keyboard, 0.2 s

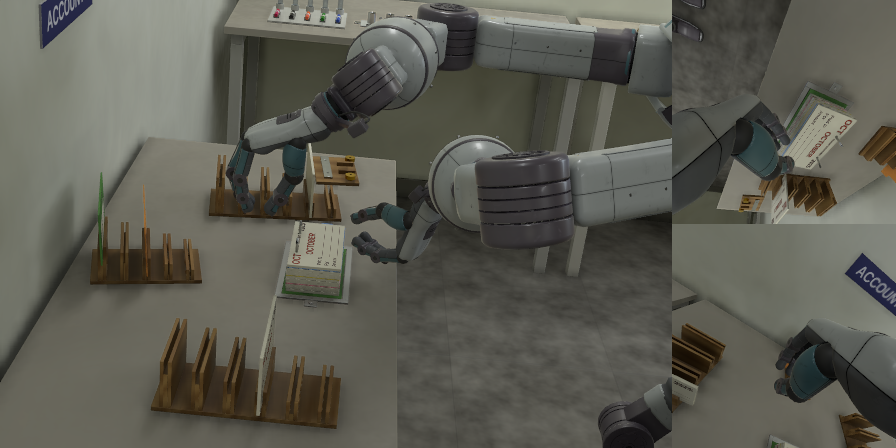R -63 683 1527, -16 99 0, -99 -16 5, 15, tips 22 40 153, 33 75 154, 9 76 155. L 115 814 1725, -78 23 58, -24 -97 6, 22, tips 21 -37 153, 30 -79 154, 6 -79 154. Base. Camera 907, 4 42 91, 100 -8 0

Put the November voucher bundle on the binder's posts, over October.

R> d7 f9 s46 j1 x1 L> a5 r10 j8 x1
